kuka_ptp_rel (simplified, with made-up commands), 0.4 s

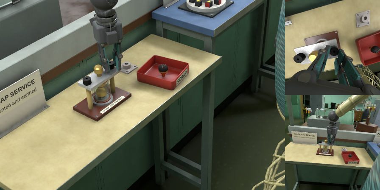R joints 125 6 41 102 127 47 108, 696 65 135, 0 0 -100, -69 -72 0, 24. Torso joints 677. Base. Camera 11 1174 918, 38 -72 -58, -90 -43 -6

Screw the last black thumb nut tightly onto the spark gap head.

PTP_REL {A1 -1.71, A2 2.47, A3 2.63, A4 0.69, A5 -4.38, A6 2.28, A7 -14.74}
GRIP(34.5)
